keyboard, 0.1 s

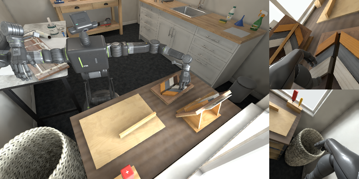R -577 479 571, 0 100 0, 26 0 -97, 96, tips 15 -12 123, 21 106 124, 4 106 125, -13 107 122, -28 104 102. L 397 744 738, 1 100 -2, 13 2 99, 39, tips 15 -19 124, 23 -73 126, 6 -73 125, -10 -43 56, -22 -42 51. Base. Camera 794, 2 73 68, 100 -3 0

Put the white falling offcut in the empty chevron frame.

L> a8 r11 s8 q1 z7 index 0 -1 0 ring 0 1 4 little -1 1 3
